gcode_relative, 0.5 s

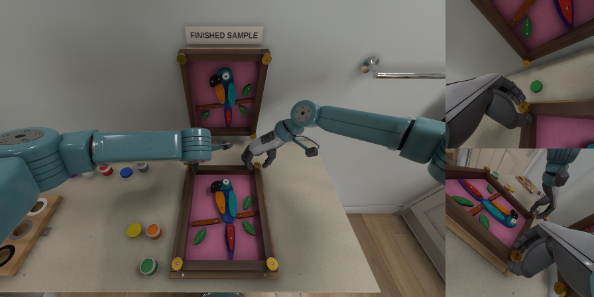R 524 -116 62, 0 -1 -100, -1 100 -1, 30, tips 15 24 124, 23 70 125, 6 70 126. L 524 106 64, 0 -1 -100, -81 -59 1, 30, tips 15 -24 124, 24 -69 125, 7 -69 125. Base. Head 0 49. Camera 165 0 553, 66 0 -75, 0 -100 0

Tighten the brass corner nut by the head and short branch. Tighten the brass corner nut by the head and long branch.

T1 G91 G1 X-0.4 Y-0.1 Z0.5 A0.5 B0.0 C34.6 S30.5
T2 G91 G1 X-0.9 Y-0.1 Z0.2 A0.0 B0.1 C34.6 S29.6
